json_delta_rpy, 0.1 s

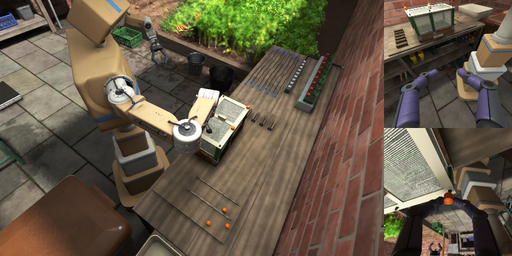R 329 -303 266, -2 35 -94, -100 -7 0, 14, tips 0 -15 146, 0 16 146. L 370 340 239, 1 -86 -51, -100 -1 0, 38, tips 0 28 146, 0 -27 146. Base. Camera 11 -858 1073, 29 54 -79, 90 -42 4

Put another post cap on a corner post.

{"right": {"position": {"x": -0.5, "y": 2.8, "z": -2.5}, "rotation": {"roll": -0.1, "pitch": 0.0, "yaw": 0.7}, "grip": 0.00}, "left": {"grip": 0.31}}
